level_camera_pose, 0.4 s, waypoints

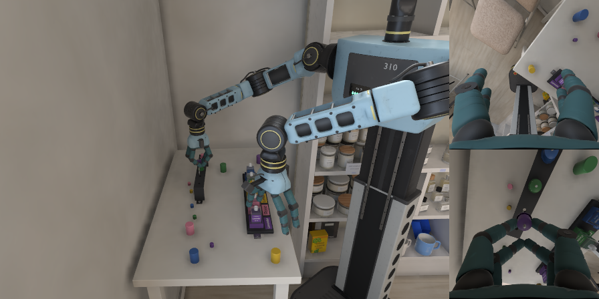R -124 602 1055, 0 100 0, 92 0 39, 16, tips 18 -16 130, 19 17 131, -19 6 127, -19 -6 127. L 99 498 606, 0 100 0, -59 0 81, 112, tips 19 66 131, 19 -66 131, -19 -66 131, -19 66 131. Base. Camera 741, -2 46 89, 100 4 0
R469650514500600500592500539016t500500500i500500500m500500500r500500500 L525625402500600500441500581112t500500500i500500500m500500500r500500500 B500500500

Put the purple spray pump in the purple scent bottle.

R475633507500600500553500585002t500510497i500483493m500495498r500504498
